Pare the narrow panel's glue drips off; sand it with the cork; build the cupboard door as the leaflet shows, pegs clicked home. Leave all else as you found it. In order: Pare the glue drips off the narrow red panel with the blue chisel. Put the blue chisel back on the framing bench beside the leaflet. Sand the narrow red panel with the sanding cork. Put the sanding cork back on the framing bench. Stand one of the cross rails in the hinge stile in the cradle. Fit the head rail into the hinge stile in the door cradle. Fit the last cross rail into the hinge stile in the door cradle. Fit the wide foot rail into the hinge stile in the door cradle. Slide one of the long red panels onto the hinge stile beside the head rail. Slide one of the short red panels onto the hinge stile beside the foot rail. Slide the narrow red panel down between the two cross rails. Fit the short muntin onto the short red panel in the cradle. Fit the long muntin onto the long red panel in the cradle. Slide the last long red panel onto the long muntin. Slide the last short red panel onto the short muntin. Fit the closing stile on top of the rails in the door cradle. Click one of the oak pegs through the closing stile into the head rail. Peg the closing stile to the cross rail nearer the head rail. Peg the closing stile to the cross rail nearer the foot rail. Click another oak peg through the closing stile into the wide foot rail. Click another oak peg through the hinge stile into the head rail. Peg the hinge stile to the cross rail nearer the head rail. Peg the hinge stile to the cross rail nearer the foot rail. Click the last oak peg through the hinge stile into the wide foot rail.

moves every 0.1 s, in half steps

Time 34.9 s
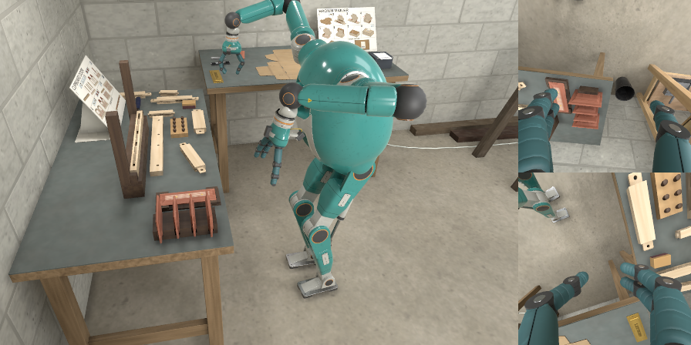C535 R469676718493600499401493508045t500468645i512530647m488530647e540606752 L508669503472596494526502404126t500575645i512426647m488426647e597609488

R511514541497554497500
R511516541499554499500
R512516542497554500500
R513516541497552500500
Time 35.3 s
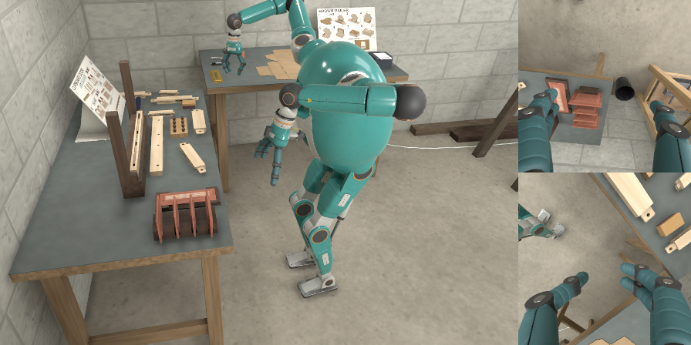C535 R471680729494600499415496552045t500468645i512530647m488530647e545605752 L508670503472596494526502404126t500575645i512426647m488426647e597609488

R511514541499552499500
R511516541499554499500e513500501
R511516541499554499500
R511514541500552500500
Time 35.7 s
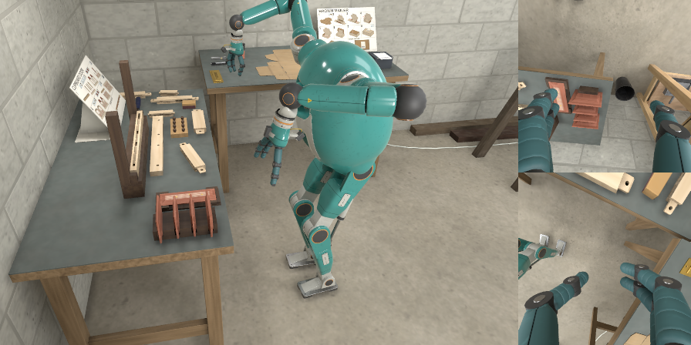C535 R473683737495600499439498579045t500468645i512530647m488530647e548604752 L508669503472596494526502404126t500575645i512426647m488426647e598609488

R512516539499552499500
R511516541499554499500
R512516539499552499500
R511514541500552500500
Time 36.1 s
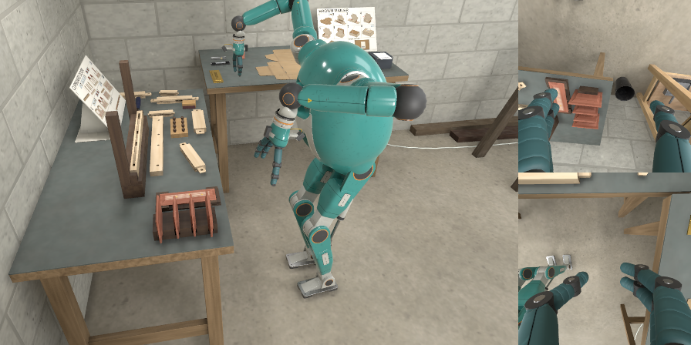C535 R476687747496600499481500598045t500468645i512530647m488530647e549602751 L508670503472596494526502404126t500575645i512426647m488426647e597609488

R511514541500552500500
R513516541499554499500
R512516539499554499500e501504501
R511516541500554500500
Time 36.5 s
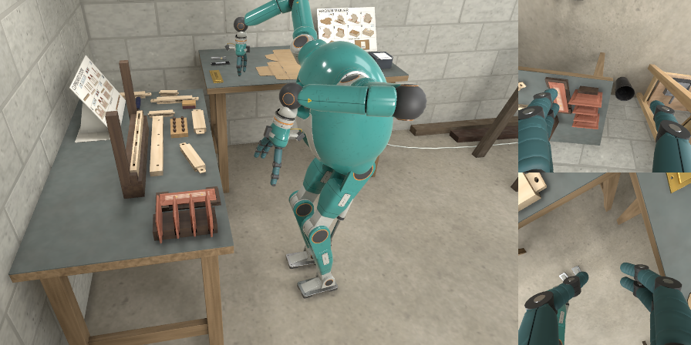C535 R478691756497600499523501597045t500468645i512530647m488530647e549602751 L508670503472596494526502404126t500575645i512426647m488426647e597609488

R509514539500552500500
R511514541501552499500
R511516541501552499500
R511516541500554500500
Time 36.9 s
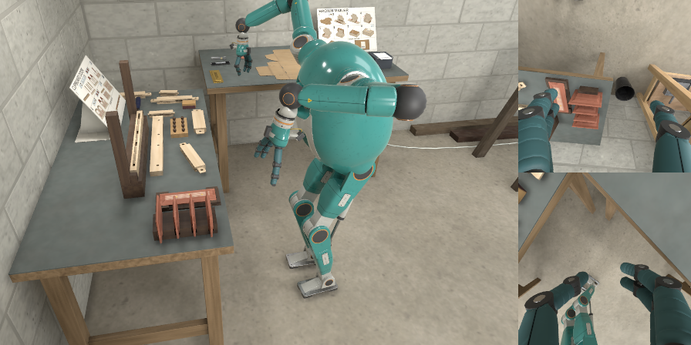C535 R481694766498600500559501581045t500468645i512530647m488530647e548602751 L508669503472596494526502404126t500575645i512426647m488426647e598609488

R511514541500554500500
R511514541500552500500
R512516539500552497500
R511516541500554497500
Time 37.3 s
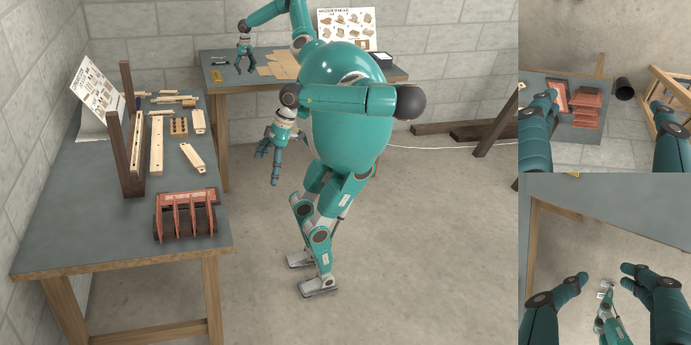C535 R483698775499600500587501550045t500468645i512530647m488530647e545603751 L508669503472596494526502404126t500575645i512426647m488426647e597609488

R512516542501554499500
R511514541501552501500
R512514539500554500500
R509514537501550499500
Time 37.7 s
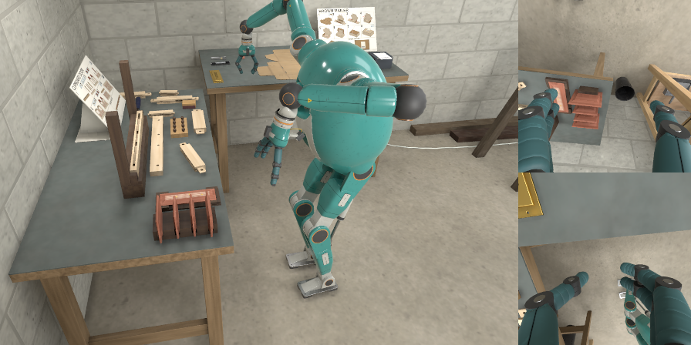C535 R485701784499600499599501510045t500468645i512530647m488530647e542604751 L508669503472596494526502404126t500575645i512426647m488426647e597609488

R509514534501544499500
R506510528501536499500
R503506520500526500500
R503504511501516501500
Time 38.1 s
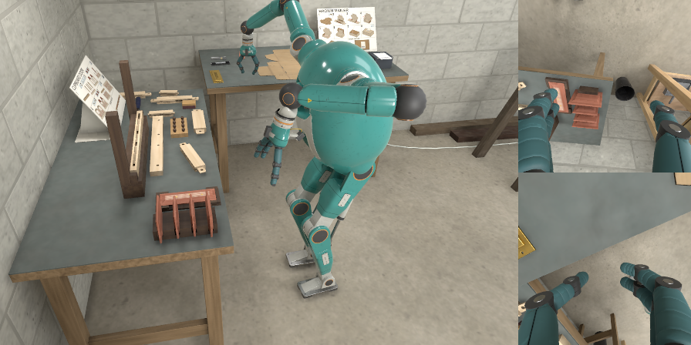C535 R487704790500600499598500482045t500468645i512530647m488530647e539606752 L508670503472596494526502404126t500575645i512426647m488426647e597609488

R503502506
hold
hold
hold
B503498503
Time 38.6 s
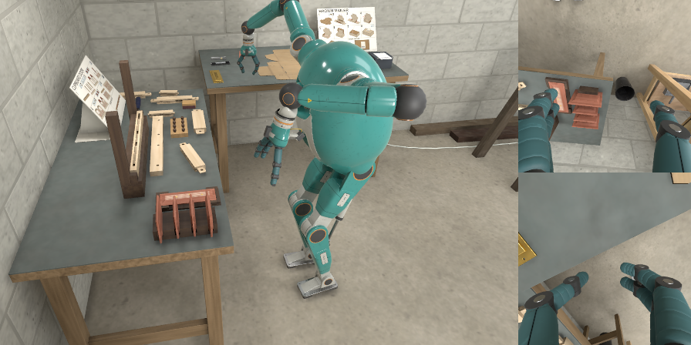C535 R487704791500600500598500479045t500468645i512530647m488530647e539606752 L508670503472596494526502404126t500575645i512426647m488426647e597609488

B510493510
B518487519
B527482528
B534477536
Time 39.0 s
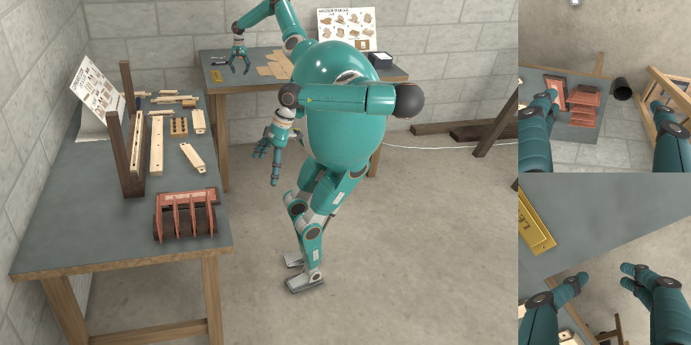C535 R470704789499600500599501485045t500468645i512530647m488530647e523606752 L507669502472596492532502405126t500575645i512426647m488426647e596609492

B540474542
B545471547
B549469550
B551468552
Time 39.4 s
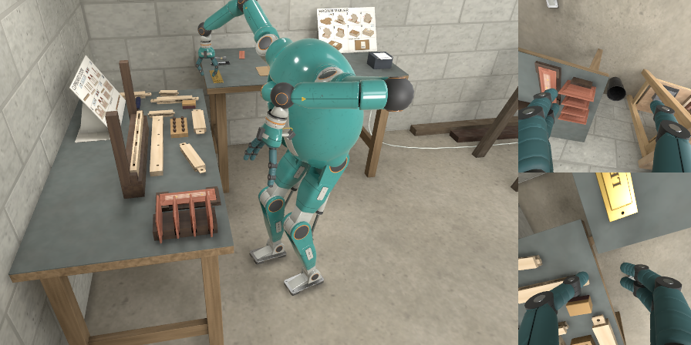C535 R425704778499600500600501499045t500468645i512530647m488530647e483606750 L502669500473596489545502411126t500575645i512426647m488426647e593609503

B550468551
B548469550
B544471546
B539475541
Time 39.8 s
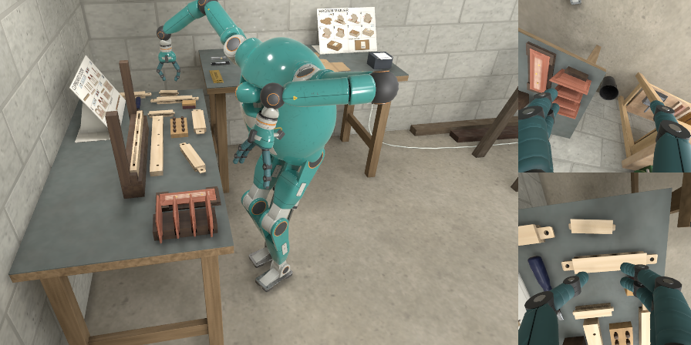C535 R383704762500600500599500513045t500468645i512530647m488530647e440606740 L498669497475596485557502418126t500575645i512426647m488426647e586609513

B533479535
B526483528
B518487519
B509493510
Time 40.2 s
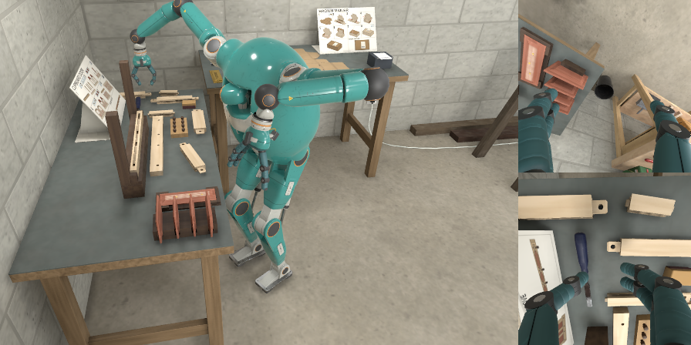C535 R353704745500600500597500523045t500468645i512530647m488530647e417606732 L495670494477596483565502424126t500575645i512426647m488426647e582609518

hold
hold
hold
hold
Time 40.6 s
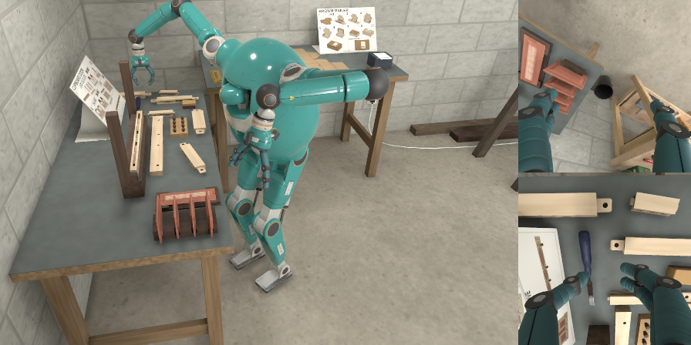C535 R353704745499600500597500523045t500468645i512530647m488530647e416606731 L496669494477596482565502424126t500575645i512426647m488426647e582609519

hold
hold
hold
R484504499t500501500i500499500m500499500
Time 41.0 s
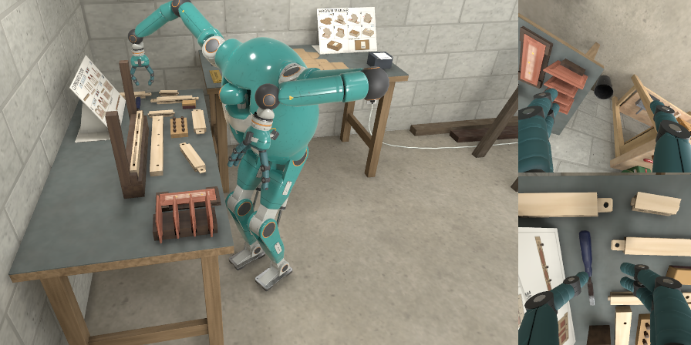C535 R352704745500600500597500524045t500468645i512530647m488530647e416606731 L495669494477596482565502424126t500575645i512426647m488426647e582609519

R465512496499500501500t500504499i500496499m500496499
R449520492t500501500i500499500m500499500
R445526494499500501500t500501500
R463534495
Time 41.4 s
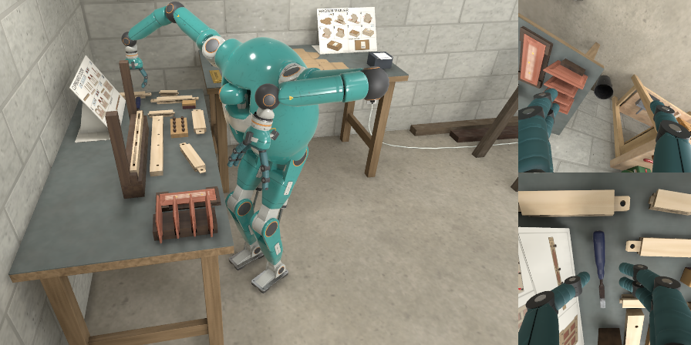C535 R342708743499600499597501524041t500470645i512529647m488529647e407613728 L495670494477596482565502424126t500575645i512426647m488426647e582609519

R487542499500500503500
R497544500
R497542500
R497544500
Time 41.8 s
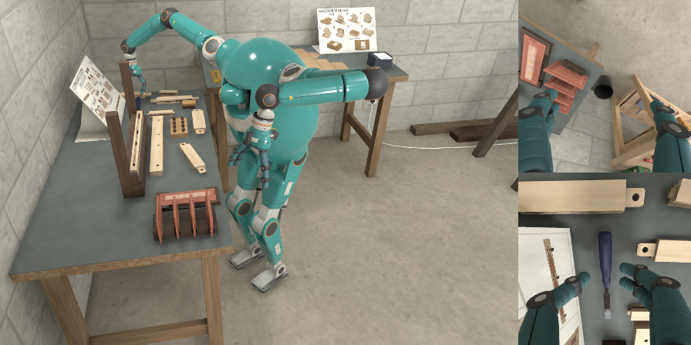C535 R341717743498600499597502523041t500470645i512529647m488529647e403619726 L495669494477596482565502424126t500575645i512426647m488426647e582609519

R499544499
R500542500
R499542499
R499538499
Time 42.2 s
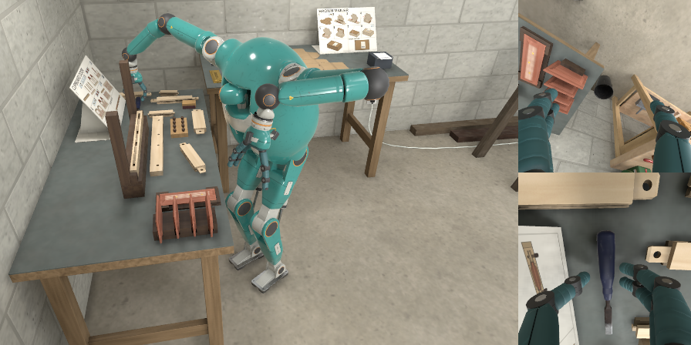C535 R340727743498600499597502523041t500470645i512529647m488529647e399625724 L495669494477596482565502424126t500575645i512426647m488426647e582609519

R499532499
R499518501
hold
hold
hold
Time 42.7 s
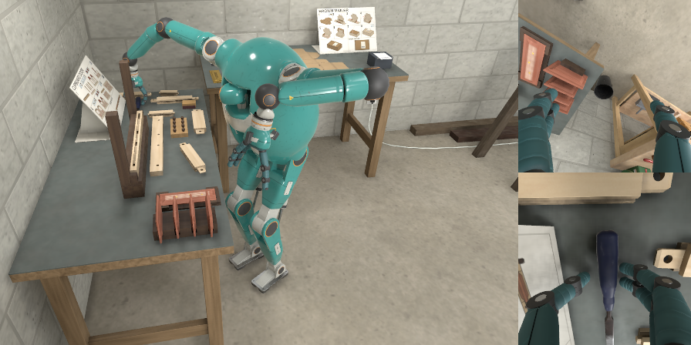C535 R340732743498600499597502523041t500470645i512529647m488529647e398628723 L495669494477596482565502424126t500575645i512426647m488426647e582609519

Rt500505500i500495500m500495500 L501520499504500501500
L506542497507502504500
Ri500495500m500495500 L508562497510504504500
Rt500504500i500498500m500495500 L510572496511504505500
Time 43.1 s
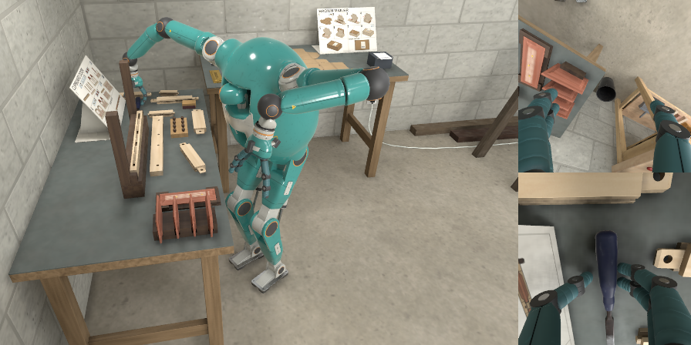C535 R340732743498600499597502523033t500475645i512525647m488525647e398628723 L496678494475596487564507424126t500575645i512426647m488426647e583610519

Rt500504500i500500499m500495500 L507564496511504505500
Rt500504500i500501500m500494500 L506546497507502504500
Rt500504500m500500499 L503524500
Rt500504500 L501506501501500501500
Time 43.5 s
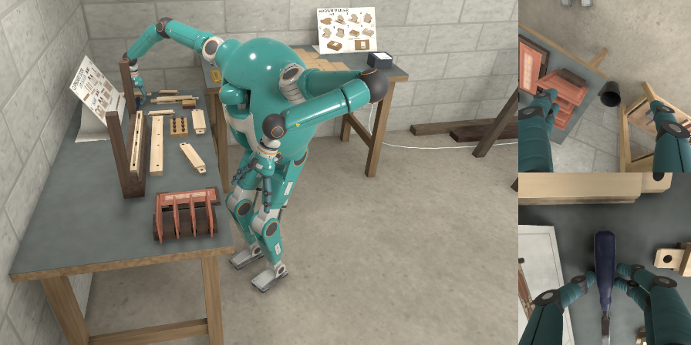C535 R340732743498600499597502523026t500479645i512525647m488521647e398628723 L497688493472596493563513423126t500575645i512426647m488426647e582611518

Rt500499500m500499500 L500500500
R500496500t500509497i500492498m500490498
R501480499501500499500t500519491i500483494m500482494
R503460497501498499500t500527487i500478492m500477491
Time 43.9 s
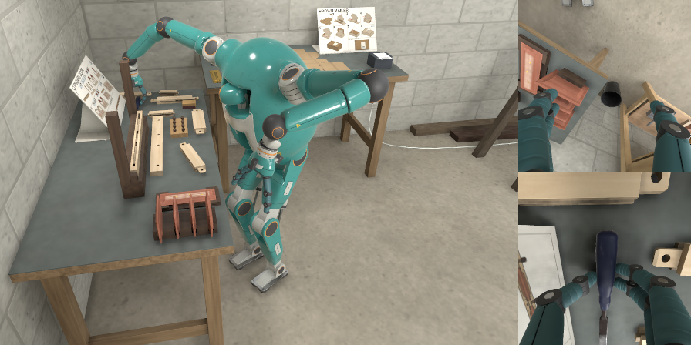C535 R340730743498600499597502523021t500482645i512522646m488519646e398626723 L497689493472596494563513423126t500575645i512426647m488426647e582611518

R513448487501486499500t500525487i500481493
R525448474501474496500m500477491
R536466460501462496500
R543486447500452497500
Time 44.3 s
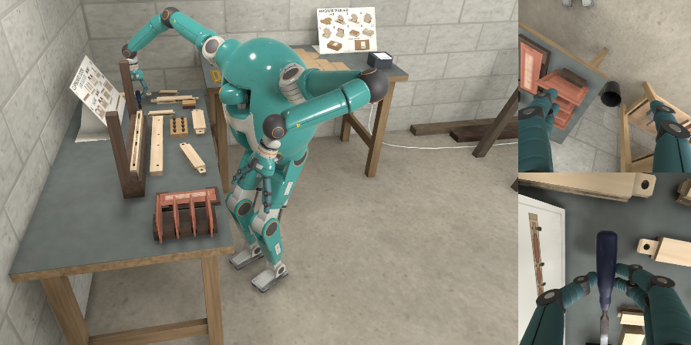C535 R345720737500600500591500541020t500483644i512521646m488519646e405616727 L497688493472596494563513423126t500575645i512426647m488426647e582611518

R544492443500446497500
R546490441499444496500
R547488440499446496500
R547488440497448497500e529480514
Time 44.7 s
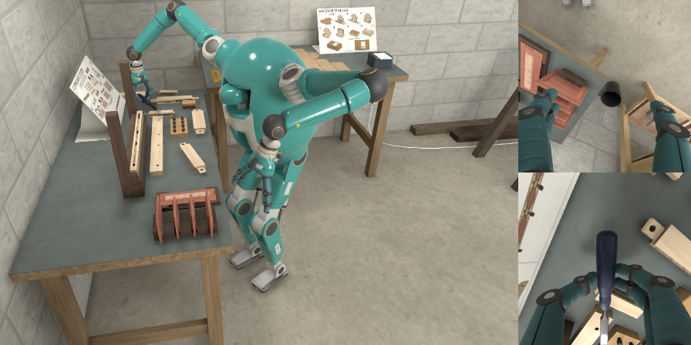C535 R356718724502600501566498575020t500483644i512521646m488519646e411609729 L497688493472596494563513423126t500575645i512426647m488426647e582611518

R546484438497446497500e529484514
R544482437499446496500
R544480437499446496500
R546478436497446497500
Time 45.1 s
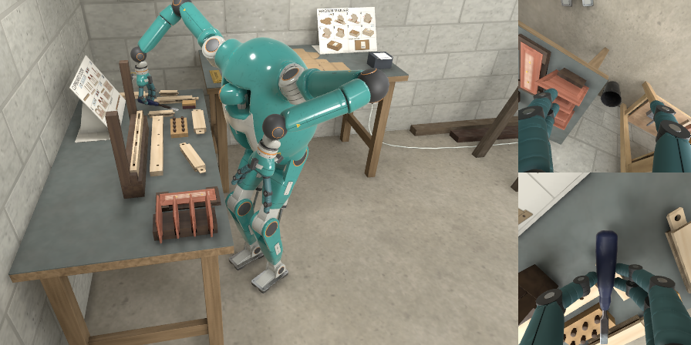C535 R366714710503600501530498595020t500483644i512521646m488519646e417606732 L497688493472596494563513423126t500575645i512426647m488426647e582611518

R546476433497446497500
R544474434499448496500
R543474433499448496500
R543472433497446497500
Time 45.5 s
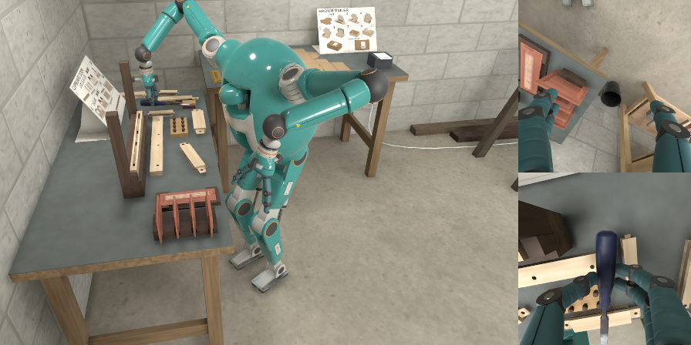C535 R376708695504600502489499599020t500483644i512521646m488519646e420603732 L497688493472596494563513423126t500575645i512426647m488426647e582611518

R543470433496446496500
R543468430496446496500e497508503
R543468430497448497500
R543468430497448497500
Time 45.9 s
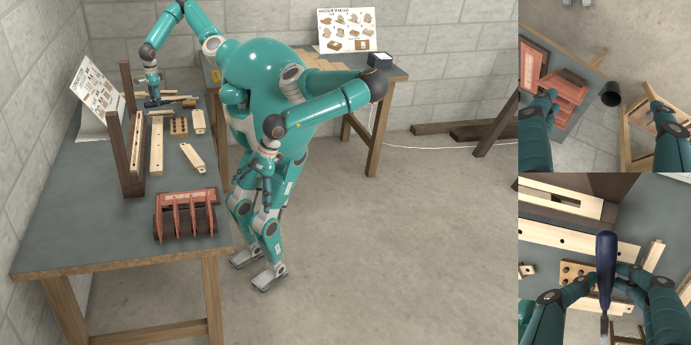C535 R386701680504600501449501586020t500483644i512521646m488519646e420603733 L497688493472596494563513423126t500575645i512426647m488426647e582611518

R541468431497446494500
R541464429497446494500
R541464429497448497500
R543464427496446496500
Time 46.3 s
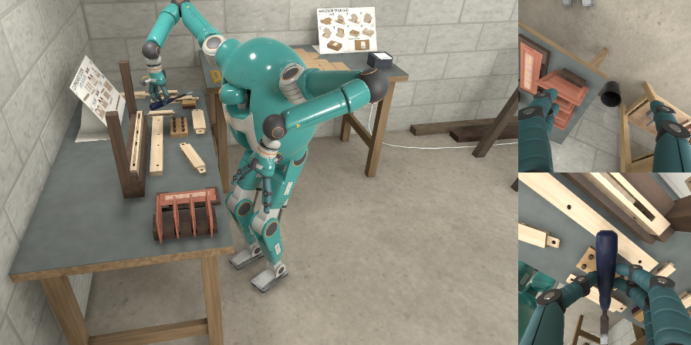C535 R394694667506600502422504563020t500483644i512521646m488519646e413606730 L497688493472596494563513423126t500575645i512426647m488426647e582611518

R543464427496446496500m500476490
R543462427496448496500
R541462426496446496500
R541464426496446496500
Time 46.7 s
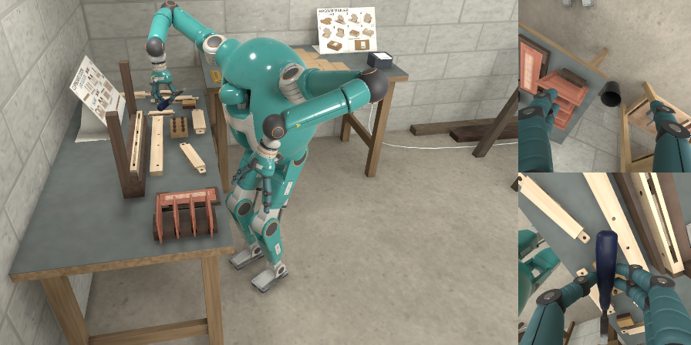C535 R404686651507600502404507526020t500483644i512521646m488519646e401612722 L497688493472596494563513423126t500575645i512426647m488426647e582611518

R543464427497446497500
R543464427497446497500e439518416
R543464427496446496500
R541466429496446496500
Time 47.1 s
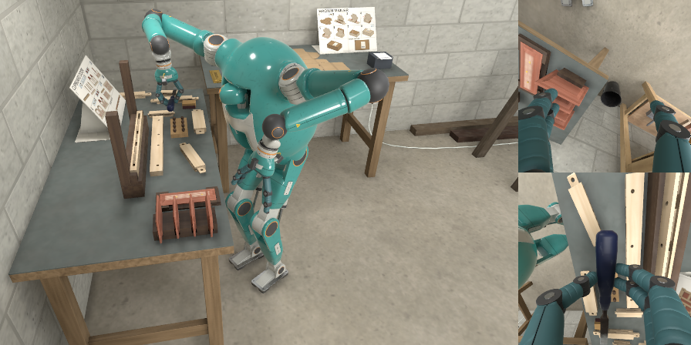C535 R415677633508600502403509479020t500483644i512521646m488519646e388616703 L497688493472596494563513423126t500575645i512426647m488426647e582611518

R543468430496446496500
R543468430496448496500
R544470431496448496500
R544474431496448496500e487498398
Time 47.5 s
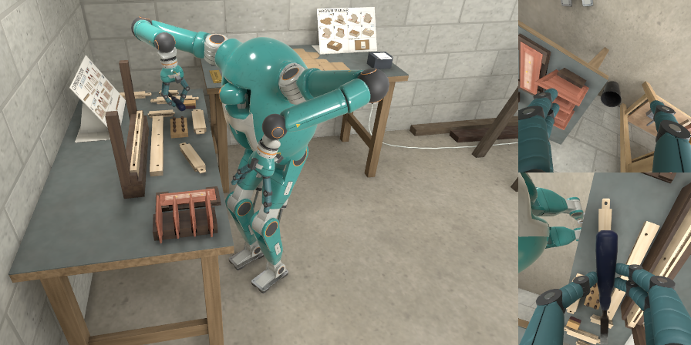C535 R425670618510599503420510441020t500483644i512521646m488519646e380618680 L497688493472596494563513423126t500575645i512426647m488426647e582611518

R544476431494446497500
R546476433493446496500
R544478437494448494500
R544482437496446496500
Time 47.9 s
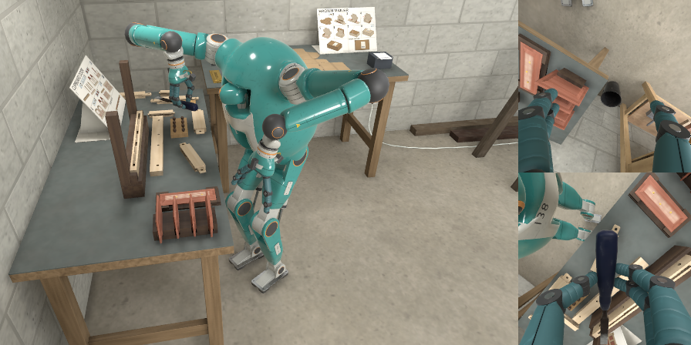C535 R435665603512599503451509413020t500483644i512521646m488519646e381618658 L497688493472596494563513423126t500575645i512426647m488426647e582611518

R546486438494446497500
R547490440493446496500
R547492443493448496500
R549496444494448497500
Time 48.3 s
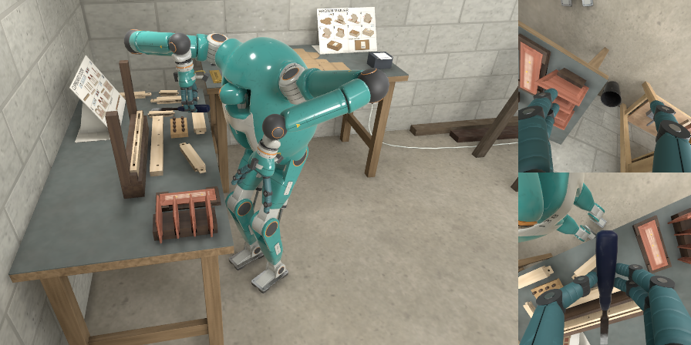C535 R446662590513599504490505401020t500483644i512521646m488519646e385620639 L497688493472596494563513423126t500575645i512426647m488426647e582611518

R549502444494450497500
R551508444494456497500
R563518438494474497500e544504429
R574530435496490499500
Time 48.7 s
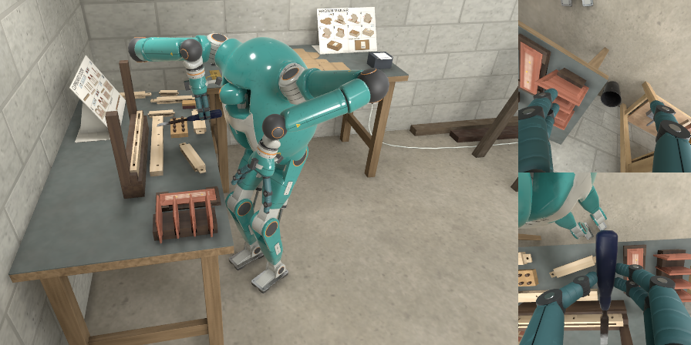C535 R456663579513599504520501402020t500483644i512521646m488519646e394621623 L497688493472596494563513423126t500575645i512426647m488426647e582611518

R575542439t500524489m500476489
R576552448499500501500
R574564455
R570572462
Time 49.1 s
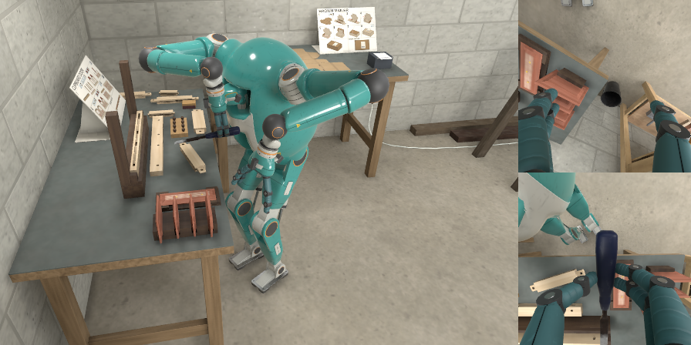C535 R475676565513599504523501403020t500483644i512521646m488519646e407626607 L497688493472596494563513423126t500575645i512426647m488426647e582611518

R567582471
R563586478
R559588485
R556590491e545544477
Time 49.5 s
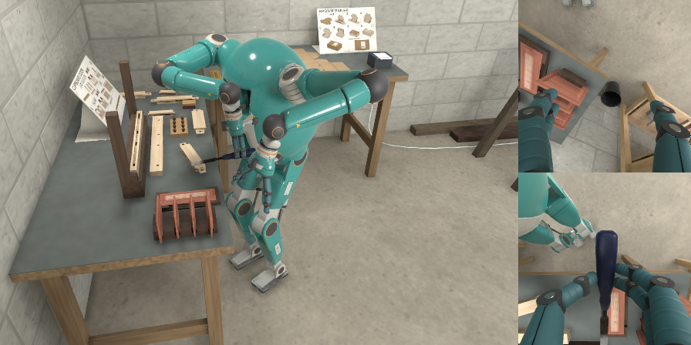C535 R490694560513599504522501403020t500483644i512521645m488519646e419636599 L497688493472596494563513423126t500575645i512426647m488426647e582611518

R552590495e544542481
R547584498
R535564498
R524544498
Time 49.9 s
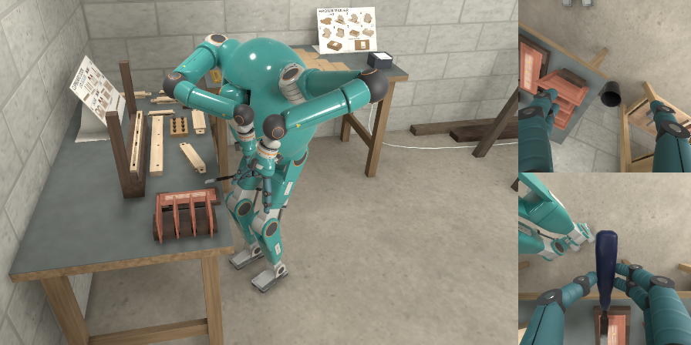C535 R500712559514599504522501402020t500483644i512521645m488519646e428646595 L497689493472596494563513423126t500575645i512426647m488426647e582611518

R511522500
R504506501
hold
hold
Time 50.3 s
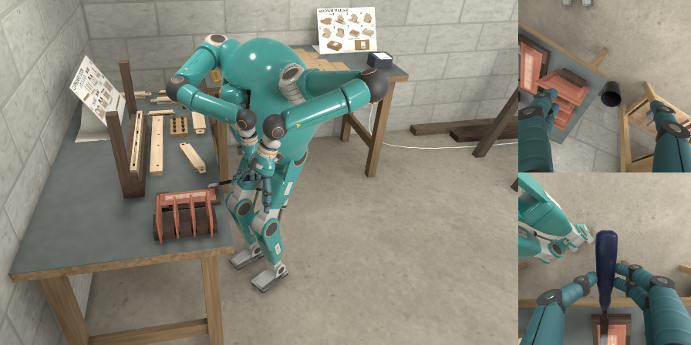C535 R502715559514599504522501402020t500483644i512521645m488519646e430648595 L497688493472596494563513423126t500575645i512426647m488426647e582611518

R501514493497500500500
R504528487
R503530489499502499500
R498524493
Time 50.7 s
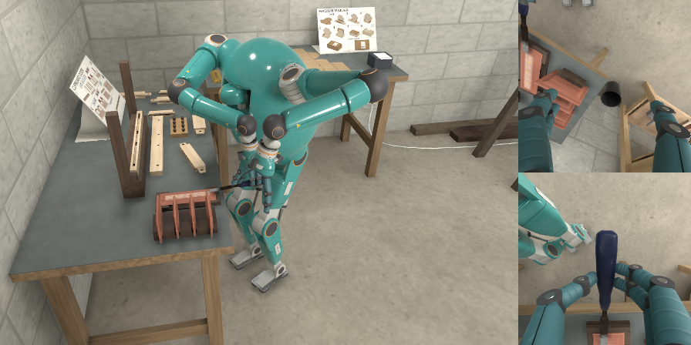C535 R502721557514599502521499402020t500483644i512521646m488519646e431650595 L497688493472596494563513423126t500575645i512426647m488426647e582611518

R491520497
R487514499
R479508496
R472502495
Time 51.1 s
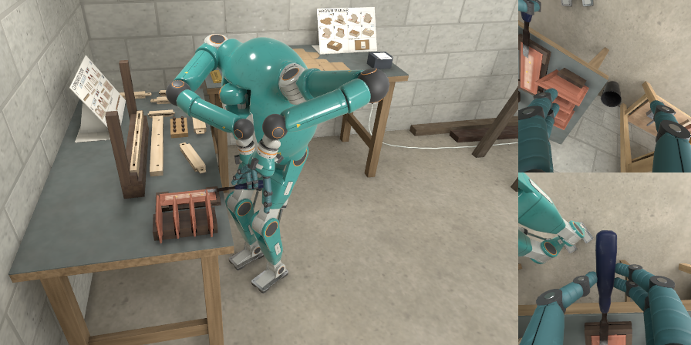C535 R499724556514599502521499402020t500482644i512521646m488518646e429652596 L497688493472596494563513423126t500575645i512426647m488426647e582611518

R469500495
R469500495
R469500495
R470498493
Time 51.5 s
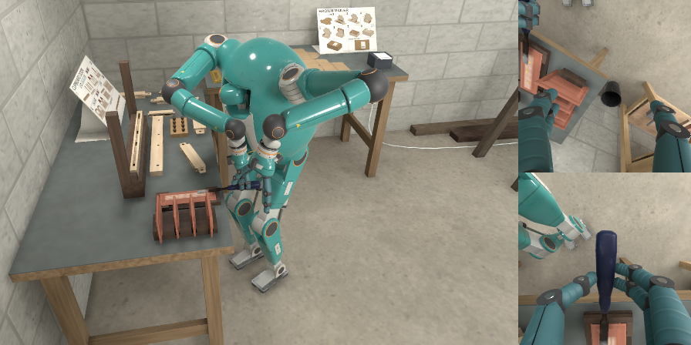C535 R493724555514599502521499402020t500482644i512521646m488518646e425652598 L497688493472596494563513423126t500575645i512426647m488426647e582611518

R470498493
R469500495
R469500495e485492507
R470500493
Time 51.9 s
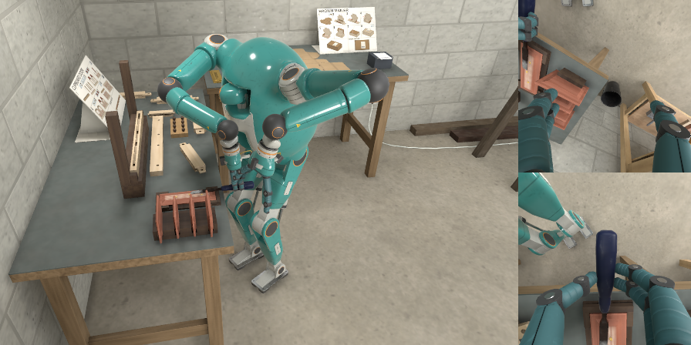C535 R486723553514599502521499402020t500482644i512521646m488518646e421651600 L497688493472596494563513423126t500575645i512426647m488426647e582611518

R465500494
R462502494
R460500492
R469500495501500499500
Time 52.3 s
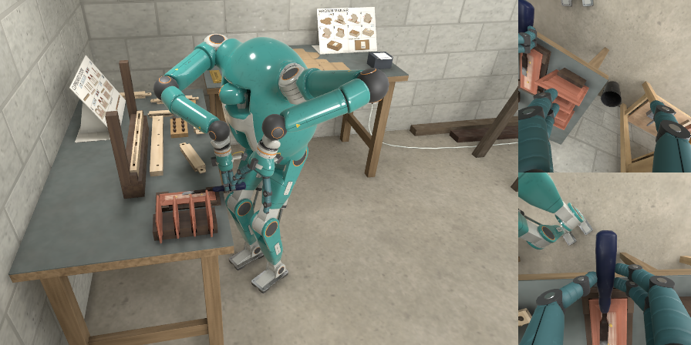C535 R478724552514599502521499402020t500482644i512521646m488518646e417651602 L497689493472596494563513423126t500575645i512426647m488426647e582611518

R472500495
R472500495
R469500495
R469500495
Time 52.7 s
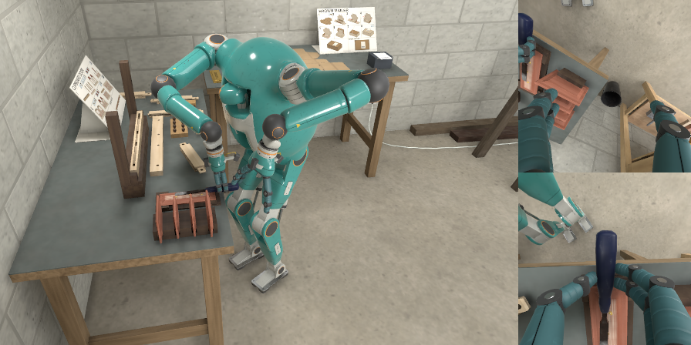C535 R472724551514599502521499402020t500482644i512521646m488518646e414651604 L497688493472596494563513423126t500575645i512426647m488426647e582611518

R470498493
R467498493
R465498494
R462498494
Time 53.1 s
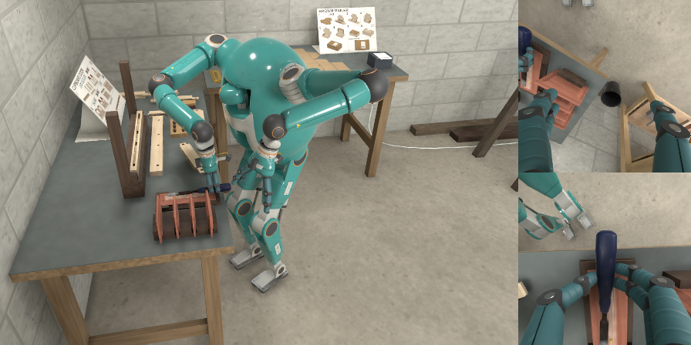C535 R464723549514599502521499402020t500482644i512521646m488518646e411650606 L497688493472596494563513423126t500575645i512426647m488426647e582611518

R460496492
R466496492
R480496495
hold
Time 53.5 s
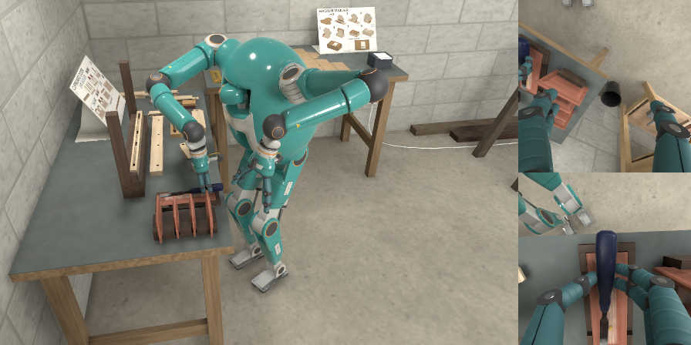C535 R458723548514599502521499402020t500482644i512521646m488518646e408650608 L497688493472596494563513423126t500575645i512426647m488426647e582611518

R500500500
hold
R500496500
R499480501
R497462506e490472502
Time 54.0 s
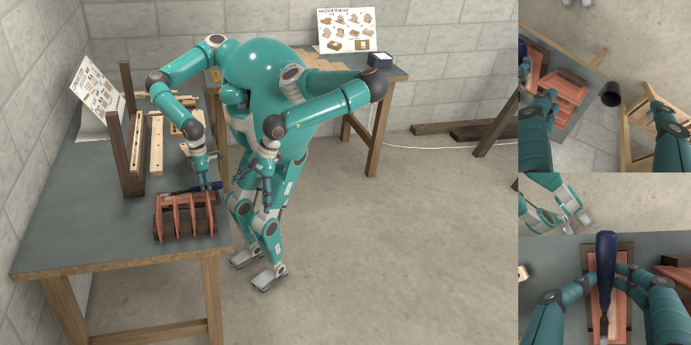C535 R458720548514599501521498402020t500482644i512521646m488518646e408649608 L497688493472596494563513423126t500575645i512426647m488426647e582611518

R506448525e480462509
R513444544
R516454544
R513466532
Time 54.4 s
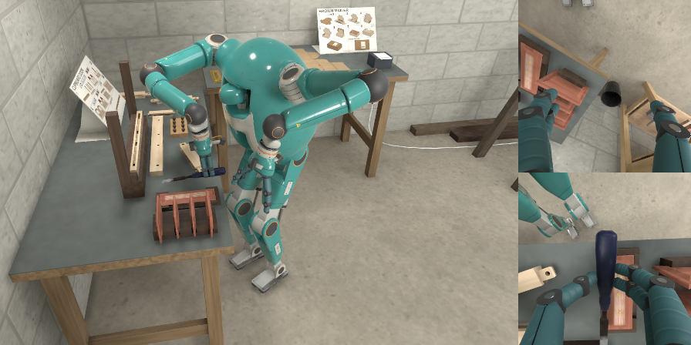C535 R460710555514599501521498402020t500482644i512521646m488518646e403642611 L497688493472596494562514423126t500575645i512426647m488426647e582611518

R507482515
R501494504
hold
R500500500
R503500500
